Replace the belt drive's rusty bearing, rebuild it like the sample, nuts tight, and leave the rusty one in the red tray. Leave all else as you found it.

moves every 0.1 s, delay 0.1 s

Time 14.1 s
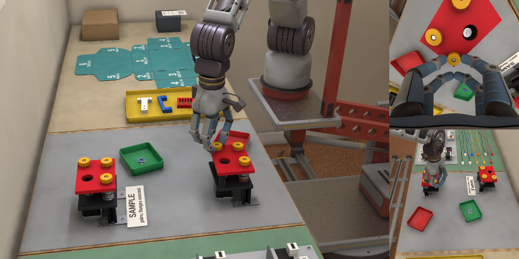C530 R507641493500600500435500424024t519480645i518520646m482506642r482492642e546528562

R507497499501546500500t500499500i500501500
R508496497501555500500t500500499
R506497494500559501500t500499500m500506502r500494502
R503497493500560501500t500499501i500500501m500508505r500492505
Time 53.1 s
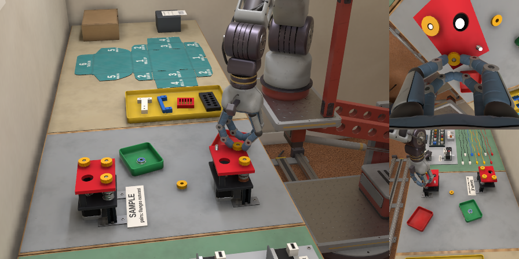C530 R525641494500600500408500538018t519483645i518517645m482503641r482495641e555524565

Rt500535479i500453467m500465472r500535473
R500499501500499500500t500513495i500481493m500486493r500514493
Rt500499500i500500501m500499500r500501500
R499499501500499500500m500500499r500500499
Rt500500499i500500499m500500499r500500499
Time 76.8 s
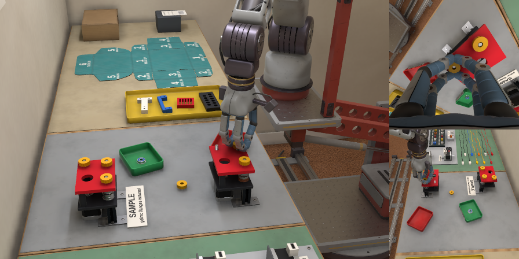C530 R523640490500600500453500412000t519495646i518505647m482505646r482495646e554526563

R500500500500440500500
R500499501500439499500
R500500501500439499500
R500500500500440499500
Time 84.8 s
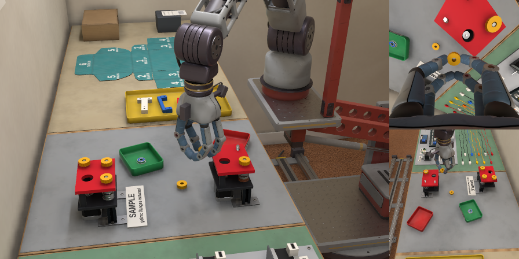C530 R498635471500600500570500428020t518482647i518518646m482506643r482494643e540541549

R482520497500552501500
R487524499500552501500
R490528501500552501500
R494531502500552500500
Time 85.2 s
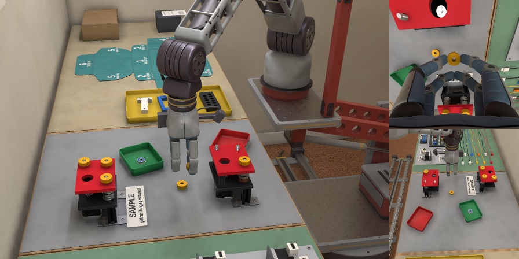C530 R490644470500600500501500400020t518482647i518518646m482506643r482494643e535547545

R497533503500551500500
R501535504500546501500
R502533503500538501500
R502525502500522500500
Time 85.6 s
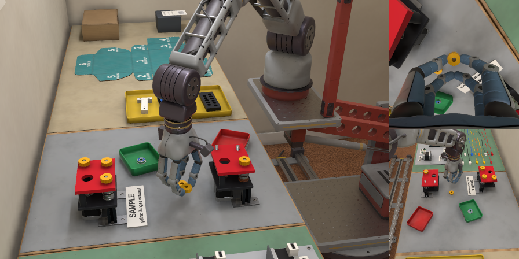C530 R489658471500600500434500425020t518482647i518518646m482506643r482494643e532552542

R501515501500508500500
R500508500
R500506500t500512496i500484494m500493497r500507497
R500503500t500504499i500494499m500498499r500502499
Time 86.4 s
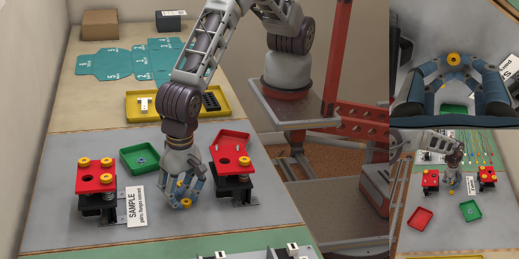C530 R489666471500600500420500440023t518480647i518519646m482507643r482492643e531555540

Rt500498500i500503500m500503500r500497500
Rt500495499i500506500m500508501r500491501
Ri500506500m500512502r500489502
Rt500498500i500506500m500511503r500490503
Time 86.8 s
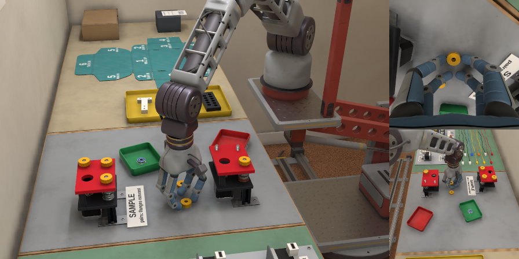C530 R489666471500600500420500440029t518477646i518522646m482512644r482488644e531555540

Rt500501500m500508502r500493502
Rr500495501
hold
Rm500502501
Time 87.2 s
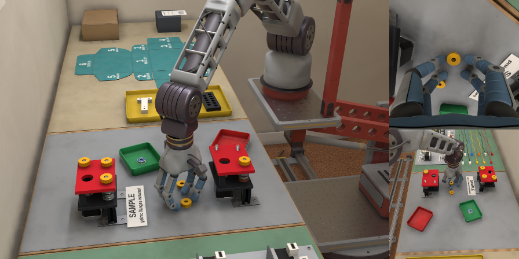C530 R489666471500600500420500440033t518477646i518526646m482521646r482479646e531555540

hold
Ri500500501
R500497500
R500493500i500498500
R500486500
R501479500500503500500i500497500
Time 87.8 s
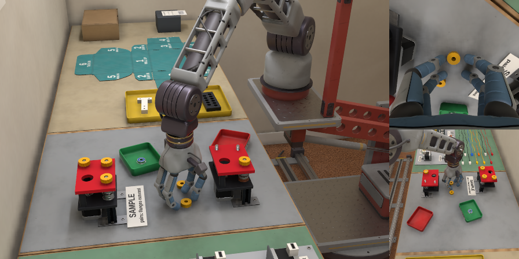C530 R489665471500600500420500440033t518477646i518526647m482523647r482478646e531555541

R504465501500520500500i500497500
R509455503500539501500
R516453504500551501500
R522459504500556500500
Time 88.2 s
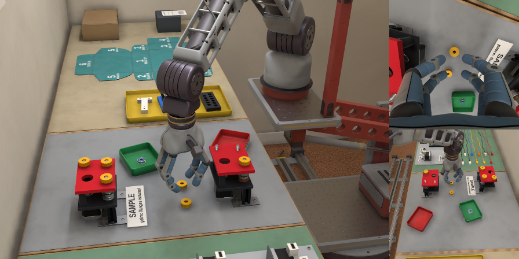C530 R491651472500600500406500465030t518477646i518523647m482523647r482478646e534548545

R528466503500557500500
R533473502501557500500
R538482501501556500500
R540490501501556501500
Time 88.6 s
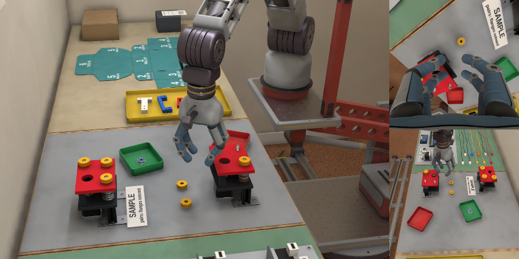C530 R501637473500600500406500535030t518477646i518523647m482523647r482478646e543538551

R543497501500556501500
R545501500500555500500
R541506500500548500500
R532512501500537500500
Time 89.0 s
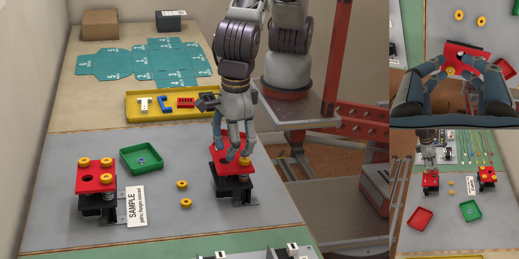C530 R521634474500600500471500596030t518477646i518523647m482523647r482478646e552532554

R520514501500522500500
R508513500
R501510500500502500500
R499507500i500499500m500499500
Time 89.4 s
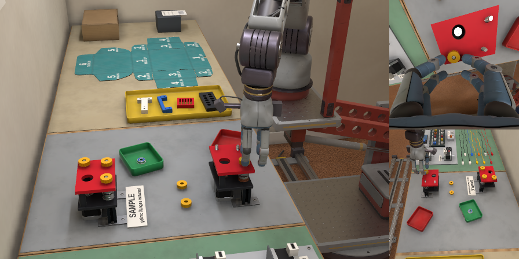C530 R530639474500600500506500600030t518477646i518523647m482523647r482478646e556532553

R500504500t500503501i500496500m500495500r500503501
Rt500504501i500495500m500494500r500504501
Rt500504500i500495500m500494500r500504500
Rt500506500i500495500m500495500r500506500
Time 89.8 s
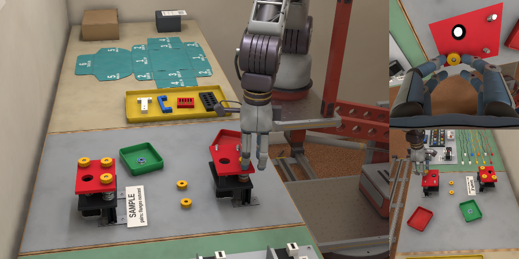C530 R530641474500600500507500600026t518478647i518521647m482520647r482478647e555533552

Rt500504498i500495498m500495498r500505498
Rt500523490i500469484m500470484r500530485
Rt500537477i500451464m500454465r500546466
Rt500540473i500448457m500456462r500544463
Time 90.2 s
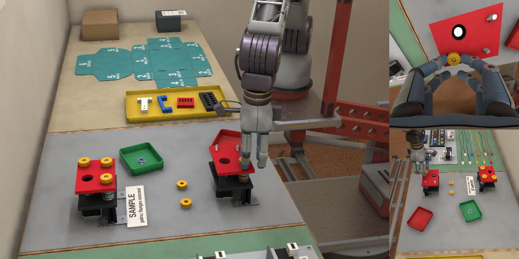C530 R530641474500600500507500600020t518482647i518518646m482509644r482490644e555533552

Rt500539474i500448459m500462468r500539468
Rt500538476i500449462m500464471r500537471
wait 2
R500499502500494500500t500540473i500446456m500461466r500541466
R500499502500488500500t500542470i500444451m500458461r500543461
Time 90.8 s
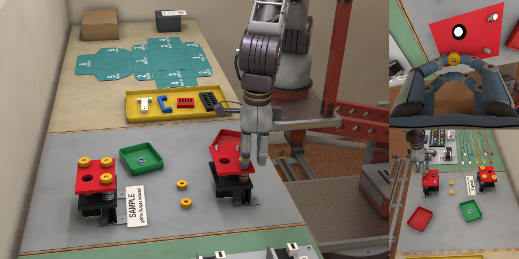C530 R530641474500600500506500600018t519483646i518517646m482503641r482494641e555533552

R499499503500483500500t499543469i500444450m500458460r500543460
R499499504500478500500
R498499505500470500500
R497499506500461500500
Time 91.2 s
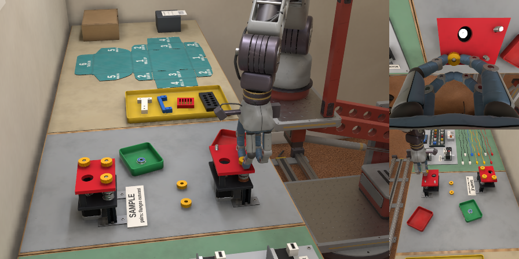C530 R530641475500600500478500598018t519483646i518517646m482503641r482495641e555532553

R496499507500451500500t500543469
R494499507500443499500
R492499506500439499500
R491499505500438500500
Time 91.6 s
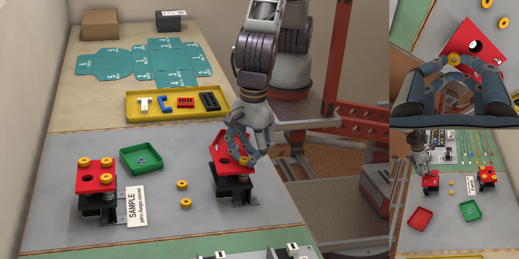C530 R528641478500600500418500558018t519484646i518517646m482503641r482495641e555531554

R490499502500439500500
R490499500500439499500
R491499498500439499500
R491499496499439499500
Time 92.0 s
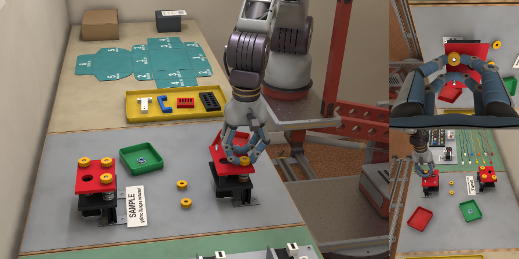C530 R524641478500600500404500472018t519484645i518517646m482503641r482495641e553531555

R493499494499439499500
R494499492500439500500
R496499491500440500500
R498499491500440499500
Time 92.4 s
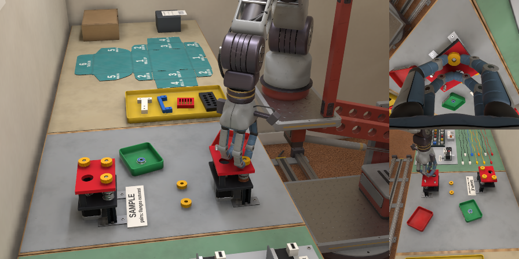C530 R521641476500600500461500408018t519484645i518517646m482503641r482495641e552533553

R500499491500439499500
R502499491500439499500
R504499492500439499500
R506499493500439499500
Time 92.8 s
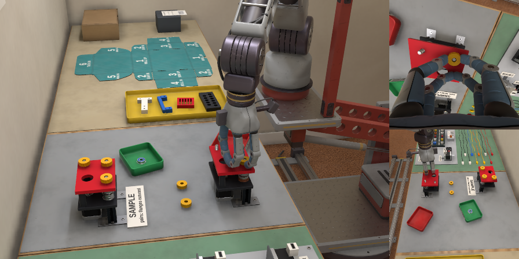C530 R521641472500600500547500412018t519484645i518517646m482503641r482495641e551535551

R508499494500439499500
R509499496500439499500
R509499498500439500500
R510499500500440500500
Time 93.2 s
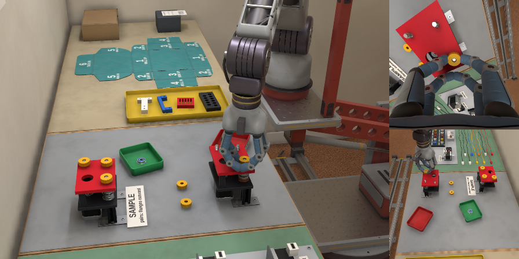C530 R525641469500600500598500481018t519484645i518517646m482503641r482495641e552536549

R509499503500440499500i501444449
R509499504500441499500
R507499505500449500500
R505499505500460500500
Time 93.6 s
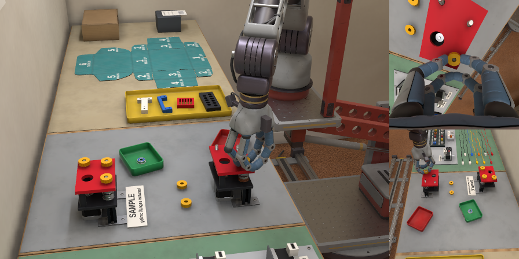C530 R528641470500600500578500562018t519484645i518517646m482503641r482495641e554535550

R502499503500477500500
hold
R500499501
hold
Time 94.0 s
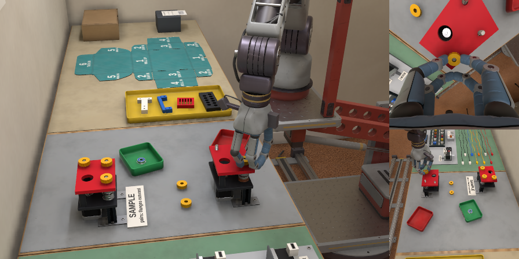C530 R529641471500600500558500582018t519484645i518517646m482503641r482495641e555534551

R500499501501500500500t499534479i501452465m500465472r500536472
R500499501501499500500t500513495i500480492m500486493r500514493
R500499501500498500500t501500500i500500501m500499500r500501500
Rt501500500m500500499r500500499
Rt500500499i500501499m500500499r500500499
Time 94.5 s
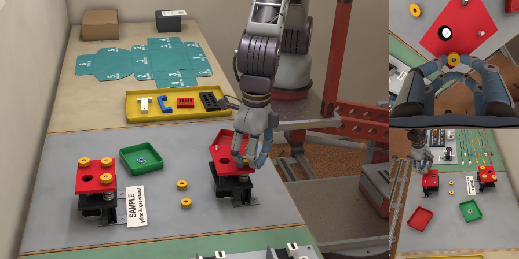C530 R529641471500600500556500583020t519482646i518518646m482505642r482494642e555534551

Rt500500499i500500499m500500499
R500500500500503500500t500499499i500502499m500501500r500499500
R498500498500516500500t500498500i500503500m500502500r500498500
R496500497500532501500
